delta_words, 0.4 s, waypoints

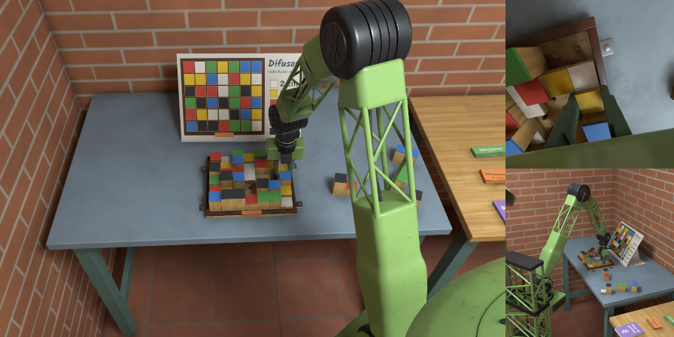R 104 1040 901, 0 100 0, 100 0 5, 34. Base. Camera 1074, 0 75 66, 100 -1 0

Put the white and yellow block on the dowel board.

R down 10 tipaway 0 close 34 B500500500
